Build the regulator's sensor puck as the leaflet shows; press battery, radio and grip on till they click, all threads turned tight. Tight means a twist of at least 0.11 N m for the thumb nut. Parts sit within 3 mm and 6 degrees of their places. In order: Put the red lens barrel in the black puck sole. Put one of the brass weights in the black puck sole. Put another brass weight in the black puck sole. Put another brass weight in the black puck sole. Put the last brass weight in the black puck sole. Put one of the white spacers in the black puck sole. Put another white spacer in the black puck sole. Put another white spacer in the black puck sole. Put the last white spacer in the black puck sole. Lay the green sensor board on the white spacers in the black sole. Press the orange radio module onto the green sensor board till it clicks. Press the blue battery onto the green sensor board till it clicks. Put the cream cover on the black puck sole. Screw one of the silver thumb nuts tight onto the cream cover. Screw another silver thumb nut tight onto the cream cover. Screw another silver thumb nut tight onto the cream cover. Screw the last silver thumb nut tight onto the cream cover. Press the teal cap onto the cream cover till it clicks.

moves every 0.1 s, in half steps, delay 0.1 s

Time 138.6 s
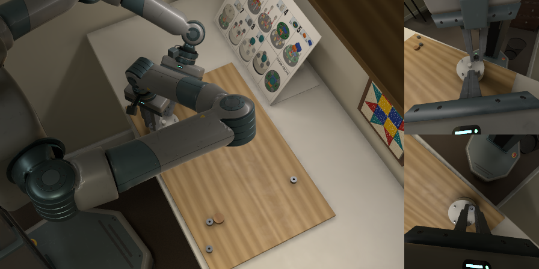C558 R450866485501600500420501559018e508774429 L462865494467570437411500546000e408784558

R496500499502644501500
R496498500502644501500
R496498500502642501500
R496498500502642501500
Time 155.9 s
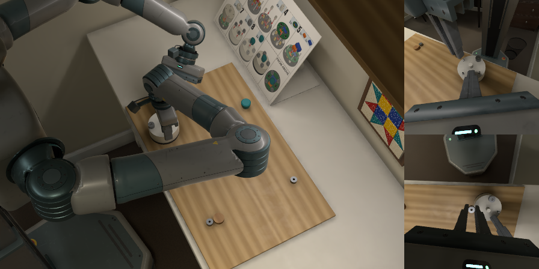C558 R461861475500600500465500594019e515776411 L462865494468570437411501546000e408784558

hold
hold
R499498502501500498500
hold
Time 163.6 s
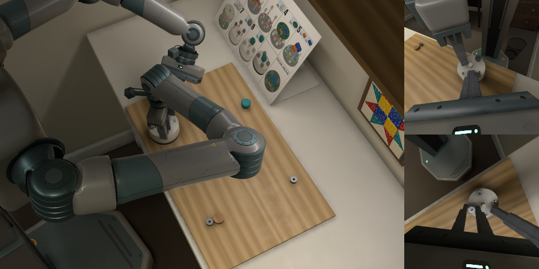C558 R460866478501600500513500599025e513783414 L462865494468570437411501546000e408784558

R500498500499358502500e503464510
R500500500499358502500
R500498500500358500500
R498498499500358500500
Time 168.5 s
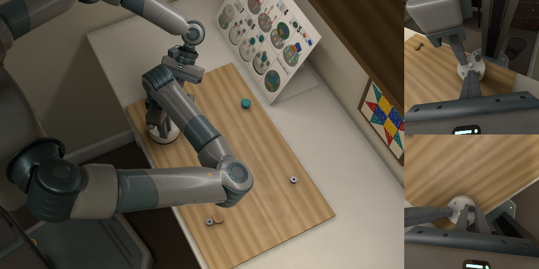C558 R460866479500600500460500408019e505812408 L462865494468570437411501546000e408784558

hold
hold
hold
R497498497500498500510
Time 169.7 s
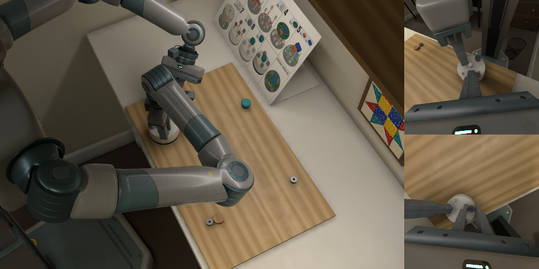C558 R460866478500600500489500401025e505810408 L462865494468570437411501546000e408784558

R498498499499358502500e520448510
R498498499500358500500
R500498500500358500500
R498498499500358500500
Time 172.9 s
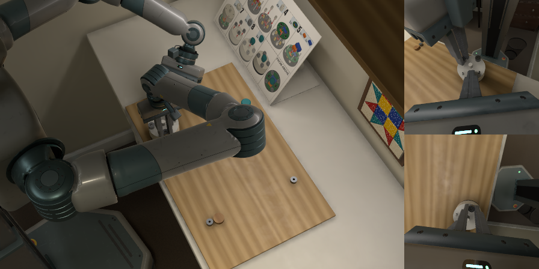C558 R460866478500600500410500457019e513769420 L462865494468570437411501546000e408784558

hold
R498498499500508500494
R498498499500544500500
R498498499500588500500
R498498499500622500500
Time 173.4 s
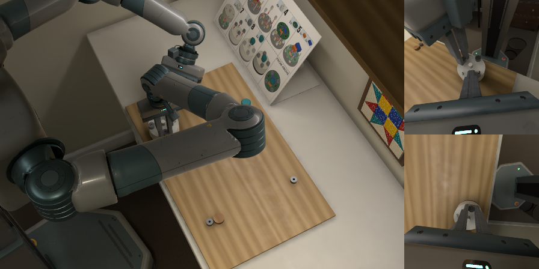C558 R460866479500600500405500468019e513769419 L462865494468570437411501546000e408784558

R498500499500638500500
R498498499500642500500e502528488
R498498499500642500500
R498498499500642500500
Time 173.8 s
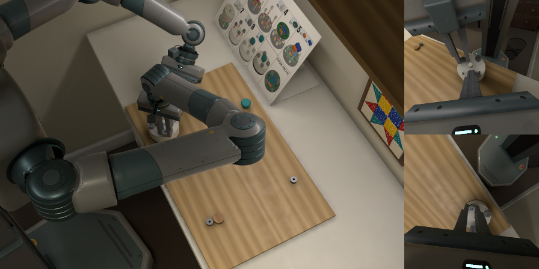C558 R460866479500600500409500542019e513774418 L462865494468570437411501546000e408784558

R498498499500642500500
R498500499500642500500
R498498499500642500500
R498498499500642500500
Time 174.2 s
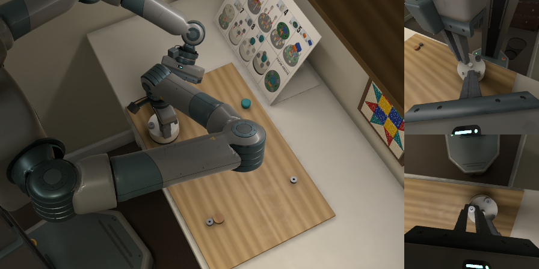C558 R460866478500600500468500595019e513779416 L462865494468570437411500546000e408785558

R498498499500642500500e498530489
R498500499501642498500
R498500499501642498500
R498500499501644498500
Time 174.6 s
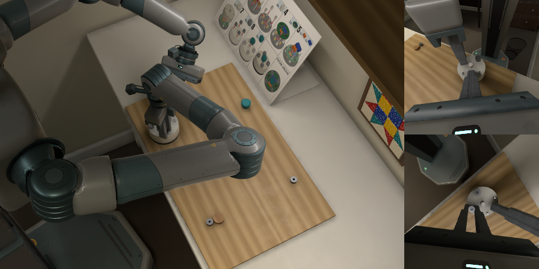C558 R460866478500600500546500589019e512784414 L462865494468570437411501546000e408784558

R500498500500644500500
R500498500500642500500
R500498500501642498500
R500500500501642498500
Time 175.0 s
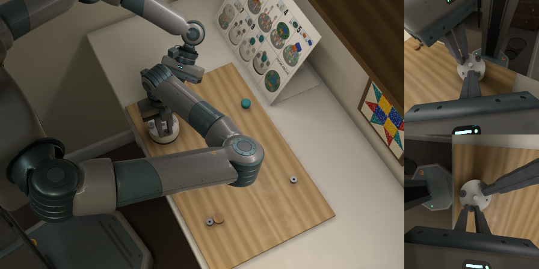C558 R460866478500600499596501528019e511791412 L462865494468570437411501546000e408784558

R500500500501642498500e491536490
R498498499501642498500
R498498499501642498500
R498498499501642498500
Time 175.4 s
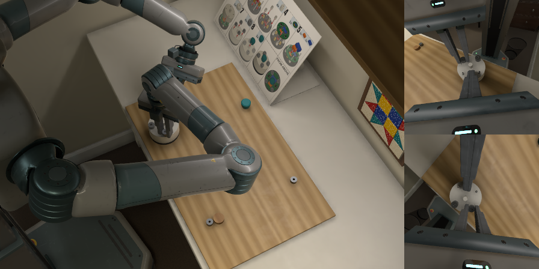C558 R460866478500600500587500450019e510797410 L462865494468570437411501546000e408784558

R498498499501642498500
R498498499500642500500
R498498499500642500500e483542494
R499498497500642500500
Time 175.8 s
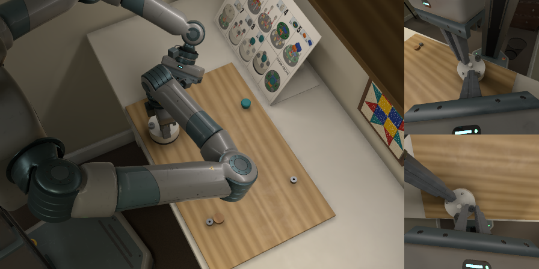C558 R460866479500600500524500403019e507805409 L462865494468570437411501546000e408784558

R499498497498636499500
R499498497498598499500
R499498497498554499500
R497498497500520500500
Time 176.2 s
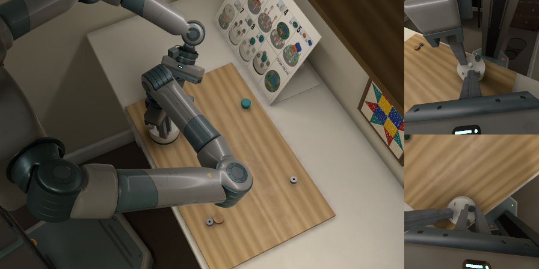C558 R460866479500600500456500410019e505812408 L462865494468570437411501546000e408784558

hold
hold
hold
R499498497500498500510
R499498497500498500506
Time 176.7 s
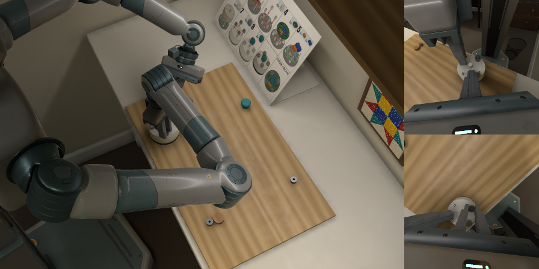C558 R460866479500600500452500412019e504813408 L462865494468570437411501546000e408784558

hold
hold
R498500499500476500500
R498498499500432500500
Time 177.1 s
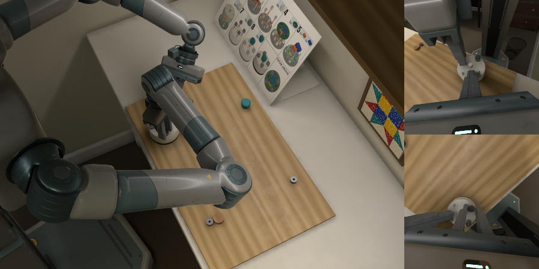C558 R460866478500600500452501412025e504813407 L462865494468570437411501546000e408784558

R498498499500392500500
R499498502500368500500e522450510
R498500499499360502500
R498498499499358502500
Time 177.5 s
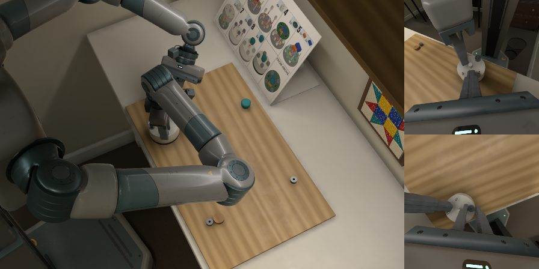C558 R460866478500600500498500400025e506808408 L462865494468570437411501546000e408784558

R498498499499358502500
R500498500500358500500
R500498500500358500500
R500498500502358501500e511454511
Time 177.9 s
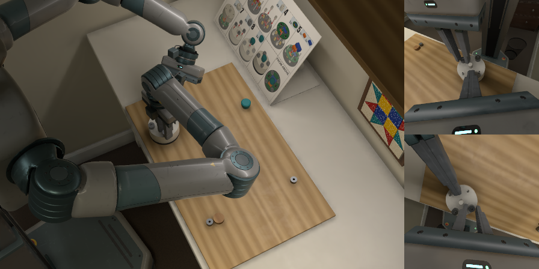C558 R460866478500600500571500430025e509801410 L462865494468570437411501546000e408784558

R498498499499358502500
R498498499499358502500
R498498499499358502500
R498498499502358501500
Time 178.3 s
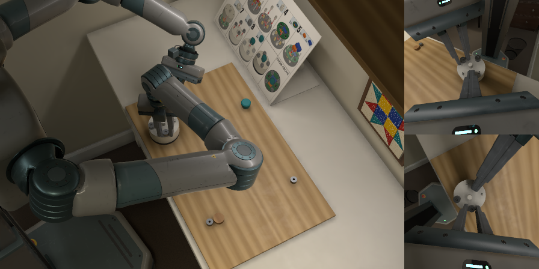C558 R460866478500600500600500503025e511793412 L462865494468570437411501546000e408784558

R498498499500358500500
R498498499500358500500e507460511
R497498501499358502500
R499498502499358502500
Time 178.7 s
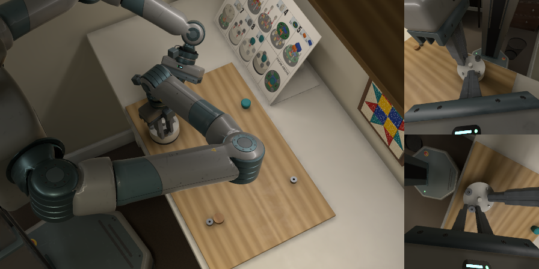C558 R460866478501600500567500574025e512788413 L462865494468570437411501546000e408784558

R500500500499358502500
R500498500500358500500
R498500499500358500500e501466513
R498498499500358500500
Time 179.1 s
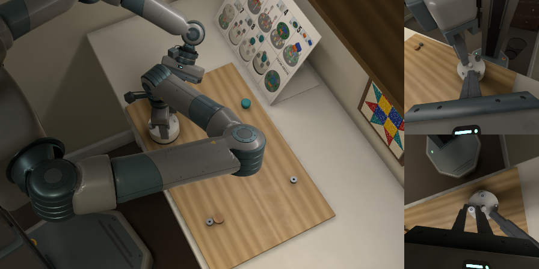C558 R460866479500600500493500600025e513782415 L462865494468570437411501546000e408784558

R498498499500358500500
R498498499499358502500
R498498499499358502500e500464513
R498498499500358500500
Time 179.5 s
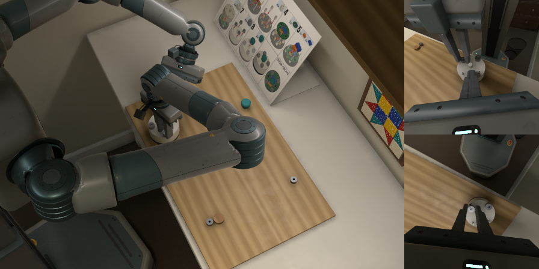C558 R460866479500600500423500564025e513776417 L462865494468570437411501546000e408784558

R498498499500358500500
R498498499500356500500
R499500497500382500500
R500498500500424500500
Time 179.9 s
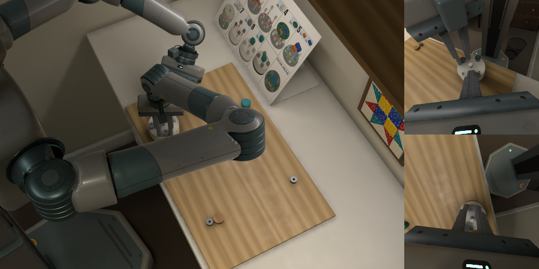C558 R460866478500600500401500489025e513771419 L462865494468570437411501546000e408784558

hold
hold
hold
hold
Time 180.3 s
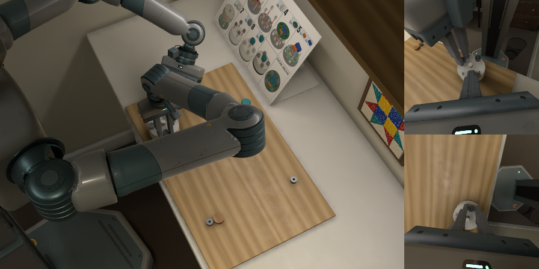C558 R460866479500600500410500457025e512769420 L462865494468570437411501546000e408784558

R499500497500500500489
hold
hold
hold
R499500497500508500494
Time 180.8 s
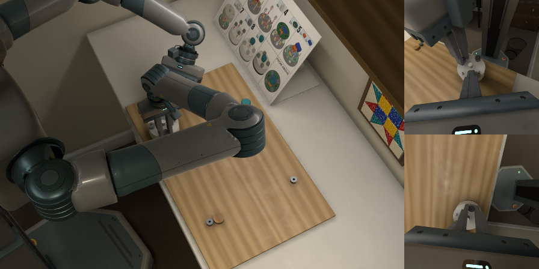C558 R460866479500600500410500457019e512769420 L462865494468570437411501546000e408784558

R498500499500546500500
R498500499500592500500e503514493
R498500499500626500500
R498500499500642500500
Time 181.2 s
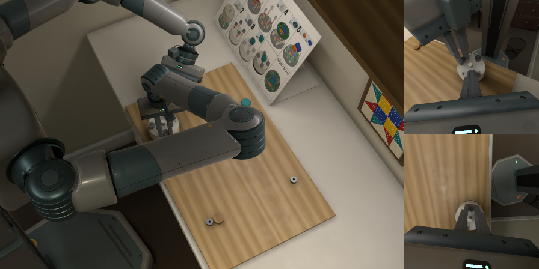C558 R460866479500600500401500485019e513770419 L462865494468570437411501546000e408784558

R498500499500644500500
R496500499500646500500
R496500499500646500500
R496498499500646500500
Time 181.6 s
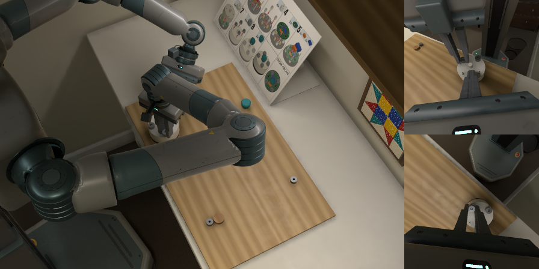C558 R460866479500600500421500562019e513775417 L462865494468570437411501546000e408784558

R496498499500646500500
R496500499500646500500e497534490
R496500499500646500500
R498498499500648500500
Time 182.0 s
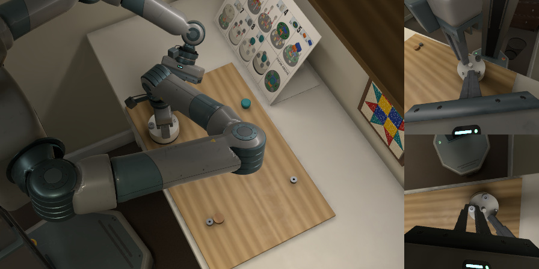C558 R460866478500600500492500600019e513781415 L462865494467570437411500546000e408784558

R498498499500648500500
R497498501500648500500
R497500501500646500500
R497500501501646498500e495536492
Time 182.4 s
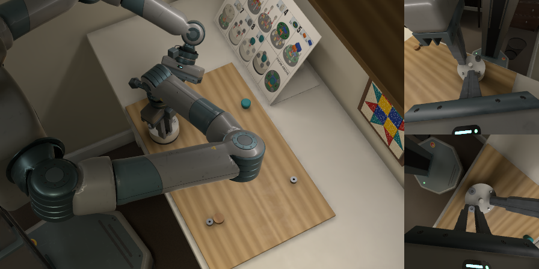C558 R460866478500600500569500572019e512787413 L462865494468570437411501546000e408784558

R499500502501646498500
R499498502501646498500
R500498500501646498500
R500500500501648498500
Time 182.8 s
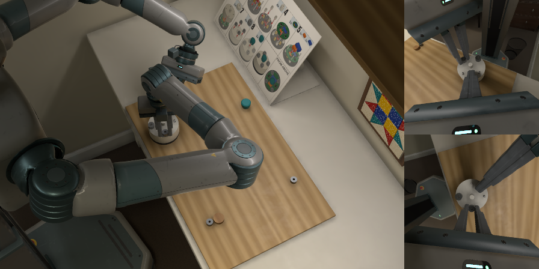C558 R460866478500600499600500499019e511793412 L462865494468570437411501546000e408784558

R500500500501648498500
R500500500501648498500e489540489
R501500498501646498500
R499500497501640498500
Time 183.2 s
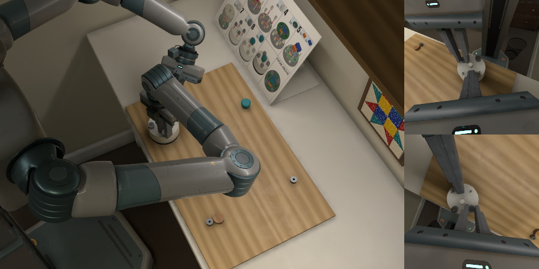C558 R460866479500600500567500425018e509800410 L462865494468570437411501546000e408784558

R499500497500602500500
R499500497498558499504
hold
hold
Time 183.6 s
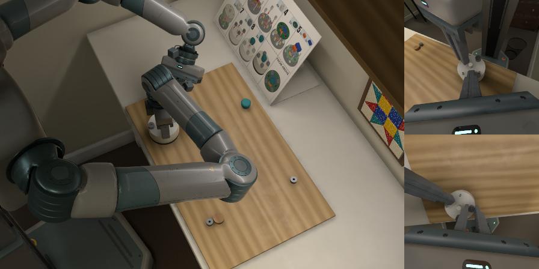C558 R460866479500600500518500402018e507806409 L462865494468570437411501546000e408784558

R499498497500500500500
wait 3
R499498497500498500510
R499498497500498500507
hold
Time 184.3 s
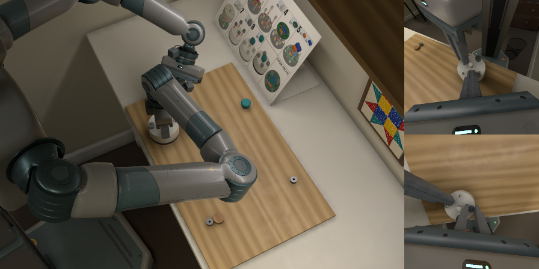C558 R460866479500600500517500401018e507806409 L462865494468570437411501546000e408784558

R498500499500500500500
R497494501 L496498500
R497484501 L496482500e506484500
R497474501 L496466499503498499500
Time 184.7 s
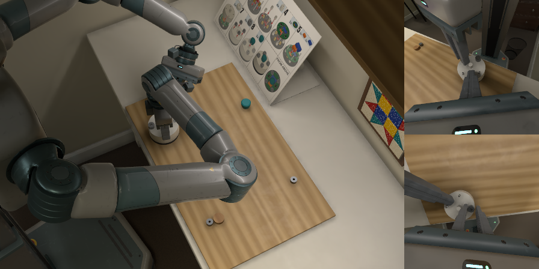C558 R460866478500600500517500401025e507806409 L462865494468570437411500546000e408784558

R498468499 L497452497503494499500
R501472496500498500500 L498456495505488498500
R508480495500496500500 L496472492508480496500
R521490491500492500509 L497486490512472496500
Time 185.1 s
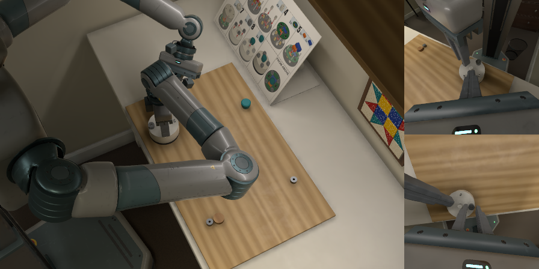C558 R460861478500600500517500402025e508803409 L461859494471572437409500542000e406779561

R535496485500486500500 L496496488515464495500e465470530
R555500478500478500500 L497496486517460496500e465458530
R574500468500470500500 L497496486517458496500e466456528
R589500461500464500500 L497498486516456497500e473454522
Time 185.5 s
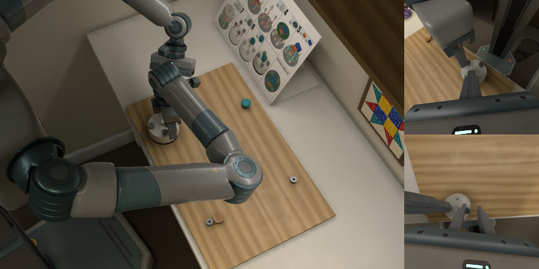C558 R467861476500600500526500403034e510801405 L461858492485578439403500524000e400774566

R603496458500460500500 L496496488516456497500e479452516
R610496456500456500500 L496496488513456499500e486446510
R614500453500456500500 L493496489513456499500e492442505
R614498453502454501500 L494498487513456500500
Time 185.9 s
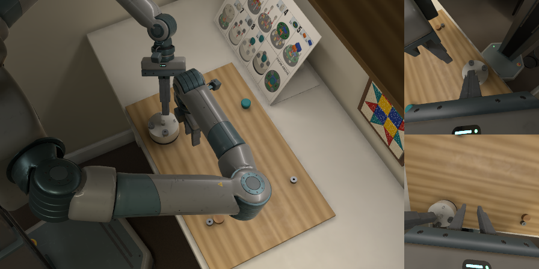C558 R484861470500600500547500412034e514796393 L461858490501583444400500499000e396765569

R616498452500454500500 L493496489512454502500
R616498454501454498500 L492498486510454502500e508446490
R616498454501454498500 L492496488507454503500e505456491
R614500453501454498500 L492498488506454502500e505472493
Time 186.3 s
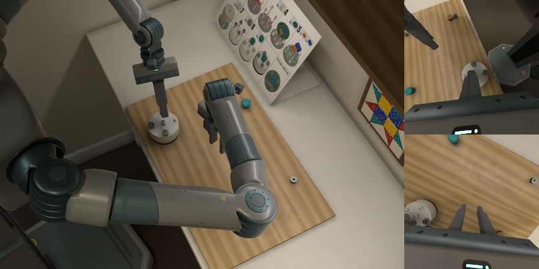C558 R503861462500600500568500427034e516791380 L460858488514587452404500473000e397754568

R614500453500454500500 L492496488506454502500e501486498
R614506453500454500500 L490498488504452501500e493510506
R616514454500454500500 L490500488502452501500e487536512
R613518455501454498500 L492500488498452499500e481552516
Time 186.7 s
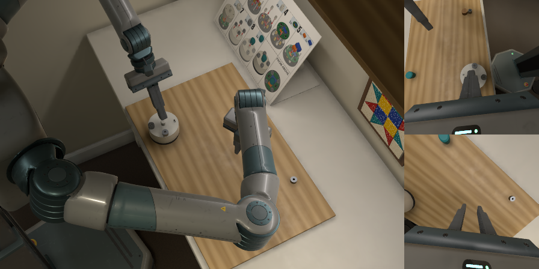C558 R522862455499600500585500447034e517787371 L459858487524588460414500449000e397750567

R615524455501454498500 L492498488496452499500e478560518
R610526456501456498500 L492498486495452496500
R605528458501458498500 L492498488494452493500
R591526462501462498500 L493500489494454493500
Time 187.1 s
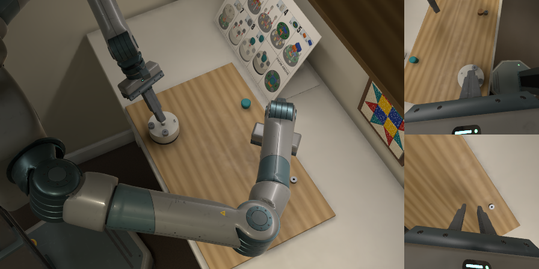C558 R541866447499600499596500470034e516786367 L458857485535587466431500428000e393759570

R576524469501468498500 L493500489493454491500
R558518477501476498500 L493500489493454489500
R540514485501482498500 L493500489494454487500
R523508489 L495500492493456485500
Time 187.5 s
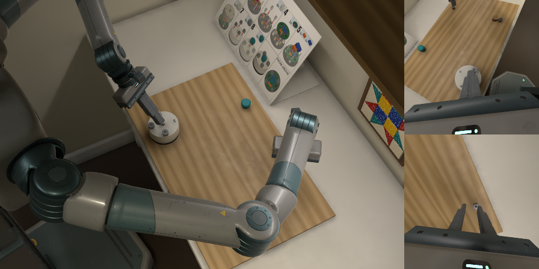C558 R554870442499600500599500488034e516787368 L457858483547584474452500412000e389774572

L495500492494456483500e490592486
L494500493494456483500e494590481
L493498491494456481500e502590473
L492498493497458480500
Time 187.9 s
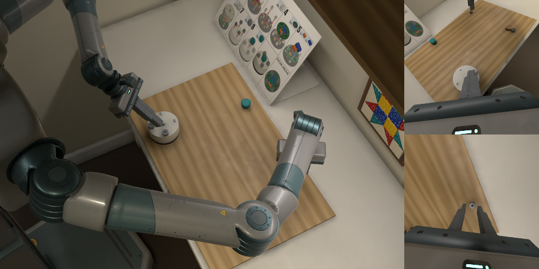C558 R557871441500600500600500491034e516787368 L457858482560579485475500403000e387789570

R497496501 L492500493497458480500
L491500495500458478500
L493500495500458478500
L491498495501460479500
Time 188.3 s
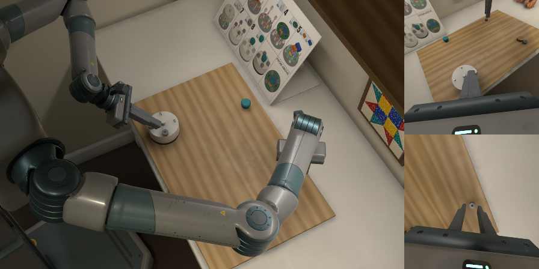C558 R557871441500600500600500491034e516787368 L456858480570571499499500400000e388805564

L491498495501464479500e518578441
L491498496502470484500
L492500499502478488500
L496500500503484493500
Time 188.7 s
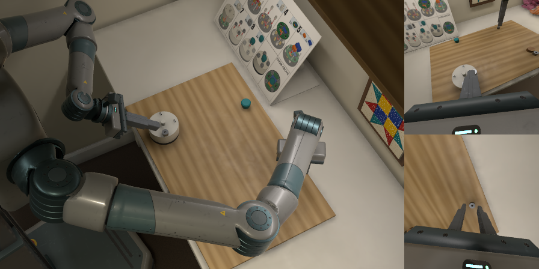C558 R557871441500600500600500491034e516787368 L455858480576564514519500402000e391818554

hold
hold
hold
hold
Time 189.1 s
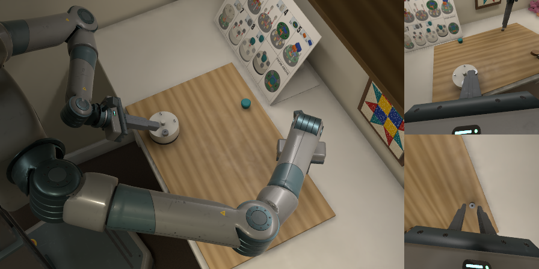C558 R556871442500600500600500491034e516787368 L455858480576562519524500403000e392822550

hold
hold
R496496500
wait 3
R500516500
R502534501
R500542500
R499534502
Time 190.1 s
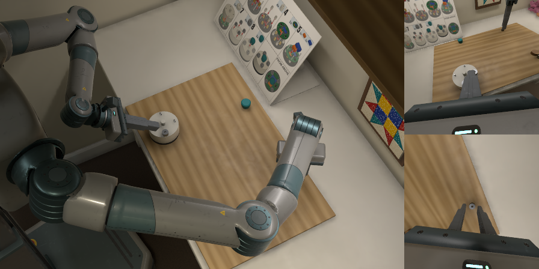C558 R557874441500600500600500491034e516788369 L455858480576562519524500403000e392822550

R497520501
hold
hold
R497498501500500500479
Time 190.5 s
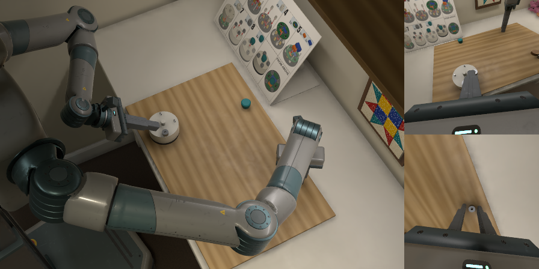C558 R557878442500600500600500491034e516790370 L455858480576562519524500403000e392822550

hold
hold
hold
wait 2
R498480499
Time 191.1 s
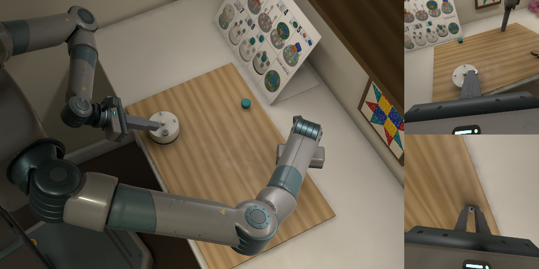C558 R557878442500600500600500491018e516791370 L455858480576562519524500403000e392822550

R496462500
R492436504500496500500
R482420508500494500500
R466416517500486500500
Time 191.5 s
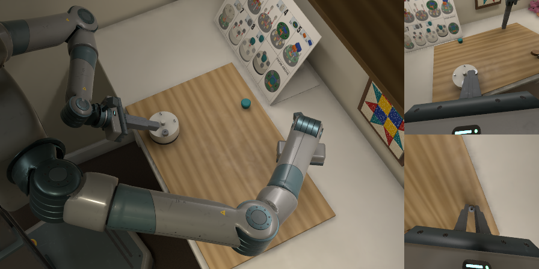C558 R556872442500600500600500492018e516788369 L455858480576562519524500403000e392822550

R450426526500482500500e506468500 L496498500
R428452537500472500500e505478508
R410476547499466502500
R393492558499458502500
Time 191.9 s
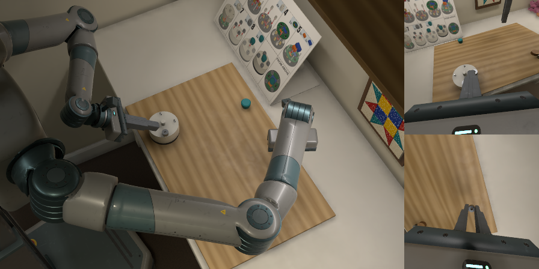C558 R548861446501600500600499503018e517783367 L454858480576562519524500403000e392822550

R384496564499454502500
R377498565500452500500
R375498566500452500500
R375498566500452500500
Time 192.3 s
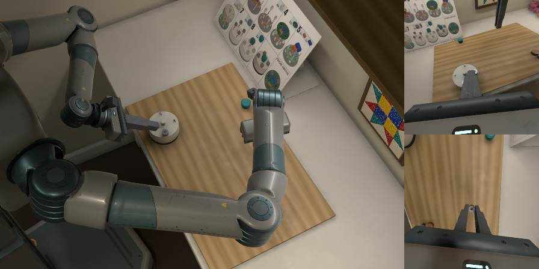C558 R530861456500600500596500529018e517783372 L454858480576562519524500403000e392822550

R374496568499452502500
R374498568499452502500
R374498568499452502500e498506580
R375498566502452501500
